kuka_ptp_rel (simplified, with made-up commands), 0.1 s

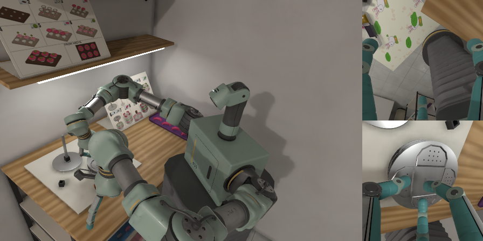R joints 109 52 -118 97 -121 121 -14, 442 -390 947, -28 -25 -93, -92 -20 33, 30, tips 0 -30 146, 9 5 147, -26 15 147. L joints 113 20 -88 98 -108 119 -51, 450 49 1105, 0 0 -100, 0 -100 0, 142, tips 0 82 147, 71 -41 147, -71 -41 147. Torso joints 338. Base. Camera 522 495 1721, -43 -72 -55, -89 43 13

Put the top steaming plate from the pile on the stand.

R: PTP_REL {A1 -0.03, A2 -0.04, A3 -0.47, A4 0.61, A5 0.75, A6 -0.14, A7 -3.27}
R: GRIP(30.6)
